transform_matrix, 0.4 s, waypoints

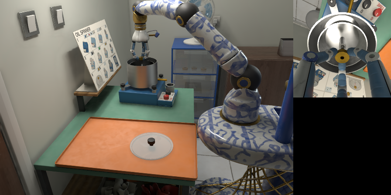R 536 -309 237, 0 0 -100, 10 99 0, 25, tips 0 -20 146, 18 11 146, -18 11 146. Base. Camera 277 889 594, 18 -88 -44, -98 -18 -4
matrix: -0.995 0.102 0.005 0.536 0.102 0.995 0.004 -0.309 -0.004 0.004 -1.000 0.237; gripper: 0.025; thumb: 0.000 -0.020 0.146; index: 0.018 0.011 0.146; middle: -0.018 0.011 0.146
base: 0.000 0.000 0.000

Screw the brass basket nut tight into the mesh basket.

matrix: -0.995 0.101 0.005 0.535 0.101 0.995 0.003 -0.309 -0.005 0.003 -1.000 0.211; gripper: 0.010; thumb: 0.000 -0.010 0.141; index: 0.003 0.003 0.139; middle: -0.004 0.003 0.140
